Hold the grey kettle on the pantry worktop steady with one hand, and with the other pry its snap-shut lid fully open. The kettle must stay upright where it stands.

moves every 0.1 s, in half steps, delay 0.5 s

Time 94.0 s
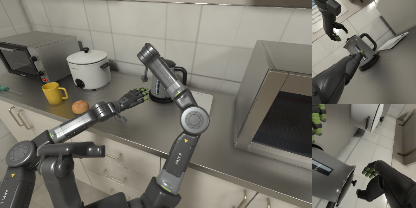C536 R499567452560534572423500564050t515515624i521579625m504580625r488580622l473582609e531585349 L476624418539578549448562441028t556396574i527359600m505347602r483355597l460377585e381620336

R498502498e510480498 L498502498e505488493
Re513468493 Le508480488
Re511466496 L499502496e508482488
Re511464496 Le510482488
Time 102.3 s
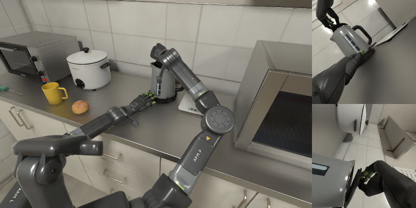C536 R508568458535541584418471548009t519534624i523557626m504558625r488553622l473555609e550585346 L486639429539578550450563441028t556396574i527359600m505346601r483355597l460377585e401621334

R520480490503504536500
R520482490503504536500
R522484490503504536500 Lm500500501
R522486490503504536500 Lm499501501
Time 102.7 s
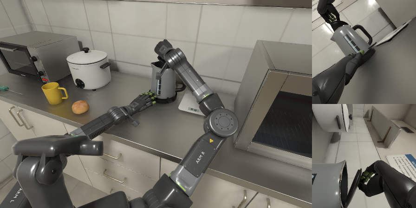C536 R511564458526547584430449550009t518533624i521557625m504558624r488553622l473555609e553587345 L486639430539578550450563441028t556396574i527359600m504346600r483355597l460377585e401621334

R524488489503504536500 Lm499502503
R524490489501502536500i500488495m501497499 Lm499503504
R527492491501502535500
R527494491501502535500e513526502
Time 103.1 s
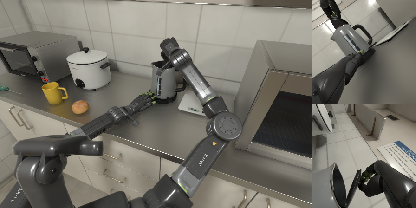C536 R516561457514551585451429550009t518533624i521556625m504558624r488553622l473555609e556590344 L486639430538578549450563441029t556396574i527359600m505345600r483355597l460377585e401621334

R525498491501502535500i498489496 Lm500502502
R525500491501500535500i498490496m501497500
R521500492500500531500t493517494
R517502495501500524500 Lm501500500
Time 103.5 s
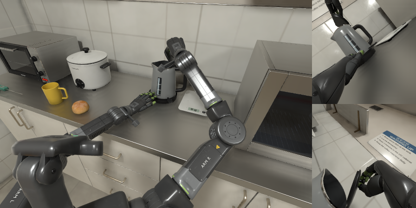C536 R520560456503552586470419550009t517533624i522556625m504558624r488553622l473555609e560594343 L486639429538578550450563441028t556396574i527359600m504347602r483355597l460377585e401621334

R509502496499500515500
Lm500499499
hold
hold
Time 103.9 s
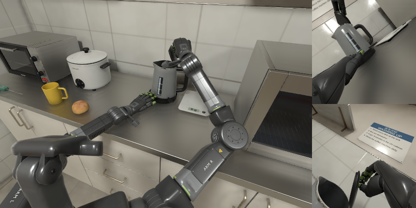C536 R525559454490549586494413549010t514533624i521556625m504559624r488553622l473555609e563599342 L486639429538578550450563441027t556396574i527359600m504348604r483355597l460377585e401621334

hold
Lm499500499
Le504516501
Lm499499499
